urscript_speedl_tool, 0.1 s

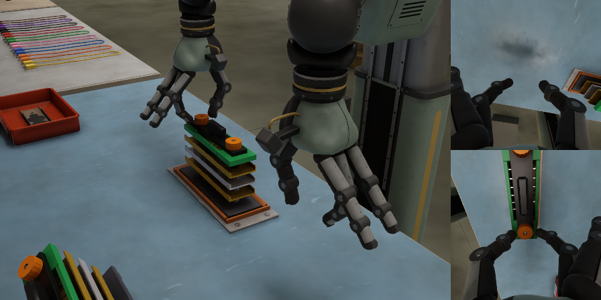R -50 348 858, 0 100 -1, -85 -1 -52, 32, tips 0 -25 144, 23 102 129, 0 25 147, -23 101 131. L 103 340 529, 0 100 0, -64 0 77, 44, tips 0 32 145, 23 -103 129, 0 -30 147, -23 -101 131. Base. Camera 488, -1 45 90, 100 1 0

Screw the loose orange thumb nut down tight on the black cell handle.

speedl(in_tool([0.000, 0.000, -0.003, 0.00, 0.00, 0.00]), a=5) # right
rq_move(198) # right
set_thumb([0.000, 0.024, 0.011]) # right
set_index([0.000, 0.000, 0.000]) # right
set_middle([0.000, -0.030, 0.000]) # right
set_ring([0.000, 0.000, 0.000]) # right
speedl(in_tool([0.000, 0.000, 0.000, 0.00, 0.00, 0.00]), a=5) # left
rq_move(164) # left
set_thumb([0.000, 0.000, 0.000]) # left
set_index([0.000, 0.000, 0.000]) # left
set_middle([0.000, 0.000, 0.000]) # left
set_ring([0.000, 0.000, 0.000]) # left
set_base([0.000, 0.000, 0.00])
